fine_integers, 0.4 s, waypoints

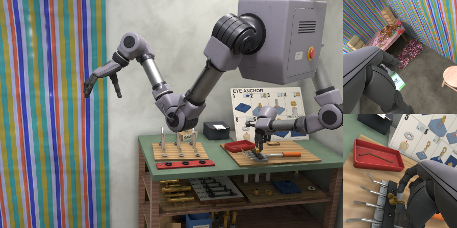R 227 -342 60, -1 0 -100, 56 -83 -1, 8, tips 11 30 108, 22 61 109, 5 45 63, -12 42 57, -28 39 51. L 507 353 383, 5 0 -100, -68 -73 -4, 96, tips 15 12 123, 26 -105 124, 5 -106 125, -16 -106 122, -40 -102 103. Base. Camera -596 1169 704, 65 -70 -28, -73 -69 3
22661,-34208,5976,-29998,-9128,149,828,1069,2976,10819,2218,6125,10933,500,4483,6326,-1171,4239,5700,-2759,3949,5143,50698,35349,38315,-29055,11379,-737,9600,1503,1196,12309,2592,-10541,12444,500,-10618,12530,-1612,-10635,12168,-3972,-10202,10319,0,0,0

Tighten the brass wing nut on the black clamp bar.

22953,-34337,5978,-23788,-20462,1,935,1469,2876,10819,2197,6316,10968,500,4336,7398,-1158,4052,6437,-2736,3755,5855,50675,35315,38287,-29053,11383,-740,9600,1500,1195,12310,2592,-10540,12445,500,-10616,12531,-1612,-10634,12168,-3972,-10201,10319,-5,-10,-2
